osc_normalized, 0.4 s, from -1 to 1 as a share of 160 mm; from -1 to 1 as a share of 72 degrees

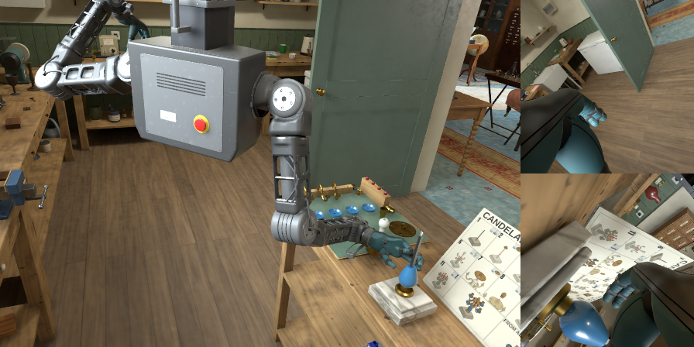R 146 -621 122, -84 -53 14, 53 -85 -4, 66, tips 15 6 124, 24 87 125, 6 88 125, -10 40 66. L 325 501 572, 0 0 -100, -100 0 0, 96, tips 15 12 123, 21 -106 124, 4 -106 125, -13 -107 122. Base. Camera -868 -588 861, 81 37 -46, 44 -90 6

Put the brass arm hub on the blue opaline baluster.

[-0.052, 0.234, 0.243, 0.000, 0.000, 0.000, -0.38, 0.000, 0.000, 0.000, 0.000, 0.000, 0.000, 0.000, 0.000, 0.000, 0.000, 0.000, 0.000, 0.000, 0.000, 0.000, 0.000, 0.000, 0.000, -1.00, 0.000, 0.000, 0.000, 0.000, 0.000, 0.000, 0.000, 0.000, 0.000, 0.000, 0.000, 0.000, 0.000, 0.000, 0.000]
